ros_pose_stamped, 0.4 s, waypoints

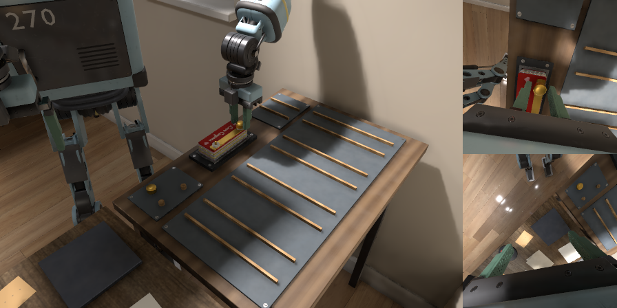R 425 -80 254, 0 0 -100, 0 100 0, 110. L 220 385 66, 0 0 -100, 89 46 0, 34. Base. Camera 976 110 627, -73 24 -64, 32 95 -2
right_pose: {position: {x: 0.4247, y: -0.0800, z: 0.2544}, orientation: {x: 0.000, y: 1.000, z: 0.000, w: 0.000}}
right_gripper: {position: 0.1100}
left_pose: {position: {x: 0.2197, y: 0.3846, z: 0.0662}, orientation: {x: -0.521, y: -0.854, z: -0.001, w: 0.002}}
left_gripper: {position: 0.0336}
base: {forward: 0.0000, left: 0.0000, turn_left: 0.000}

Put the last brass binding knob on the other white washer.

right_pose: {position: {x: 0.4247, y: -0.0801, z: 0.2545}, orientation: {x: 0.000, y: 1.000, z: 0.000, w: 0.000}}
left_pose: {position: {x: 0.2350, y: 0.3468, z: 0.0892}, orientation: {x: -0.517, y: -0.856, z: -0.001, w: 0.001}}
left_gripper: {position: 0.0426}
base: {forward: 0.0000, left: 0.0001, turn_left: 0.000}
